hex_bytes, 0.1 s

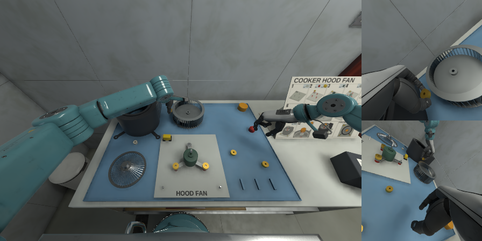R 358 429 314, 0 100 0, -78 0 63, 19, tips 15 23 124, 16 71 125, 6 43 74. L -58 431 456, 0 100 0, 7 0 -100, 11, tips 14 -28 124, 16 -63 125, 6 -44 66. Base. Head 0 49. Camera 1332, 0 75 66, 100 0 0

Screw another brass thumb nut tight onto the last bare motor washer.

800800800800800800CC88008008008008008008008008008CF8FD7F57FF7FF9E6FFF800800800800800800800800800800800800800800
